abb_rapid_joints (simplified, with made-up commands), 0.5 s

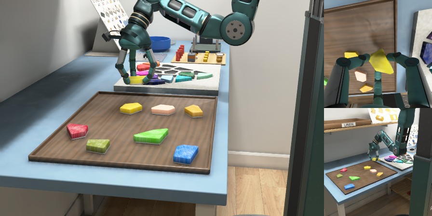R joints 13 5 110 34 -91 128, 439 -14 81, 0 1 -100, -68 -74 -1, 46, tips 0 -30 153, 28 16 152, -27 16 152. Torso joints 716. Base. Camera 262 1184 395, 8 -94 -32, -100 -8 0
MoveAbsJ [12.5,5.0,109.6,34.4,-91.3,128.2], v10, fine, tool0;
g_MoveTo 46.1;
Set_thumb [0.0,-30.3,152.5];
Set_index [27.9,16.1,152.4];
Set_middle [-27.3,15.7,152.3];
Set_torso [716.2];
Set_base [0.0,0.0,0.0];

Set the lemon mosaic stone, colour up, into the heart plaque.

MoveAbsJ [39.9,5.9,108.4,33.7,-91.0,128.1], v400, fine, tool0;
g_MoveTo 31.4;
Set_thumb [0.0,-24.6,150.9];
Set_index [21.0,13.1,150.4];
Set_middle [-20.3,13.7,150.3];
